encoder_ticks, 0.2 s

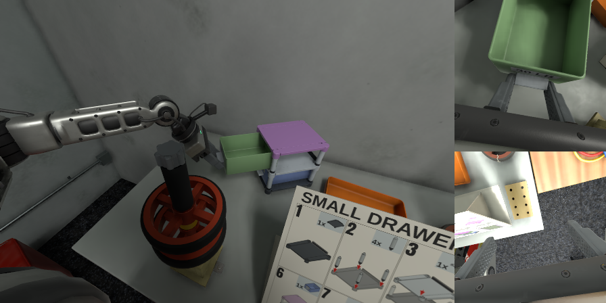R joints 26 113 -14 99 113 -100 3, 300 -500 319, 0 0 -100, 0 -100 0, 110. L joints 64 67 -72 108 -90 54 -19, 475 225 119, 33 -47 -82, -81 -58 0, 45. Torso joints 364. Base. Head 24 40. Camera 118 35 487, 70 31 -64, 41 -91 0
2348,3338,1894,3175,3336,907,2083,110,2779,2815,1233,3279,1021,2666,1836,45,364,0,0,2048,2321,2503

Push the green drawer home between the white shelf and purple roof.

2346,3338,1897,3173,3338,905,2082,110,2818,2741,1204,3241,991,2672,1881,35,363,0,0,2048,2321,2503
